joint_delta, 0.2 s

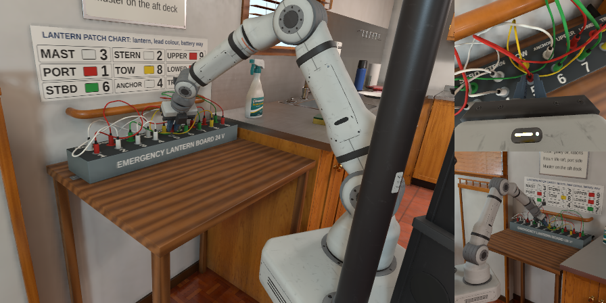R joints -33 28 96 -40 25 57, 659 322 104, 63 9 -77, 15 -99 1, 13. Torso joints 382. Base. Camera -376 521 392, 87 -35 -33, -35 -93 6

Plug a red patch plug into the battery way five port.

R500503502492496509493 B500500500
